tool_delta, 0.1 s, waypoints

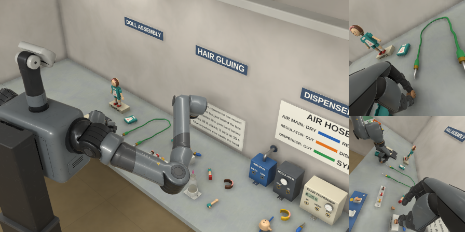R 22 1100 1449, -1 100 -1, -42 0 91, 11, tips 17 27 124, 25 65 125, 6 44 75, -13 40 66. L -338 1317 1672, 0 100 0, -20 -1 -98, 0, tips 16 -35 123, 24 -55 125, 6 -44 69, -13 -40 61. Camera 1334, 0 58 82, 100 1 0

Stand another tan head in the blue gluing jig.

R500500500500500500501t500500500i500500500m500500500r500500500 L507505458500500500501t502494498i499506498m500500497r500499498
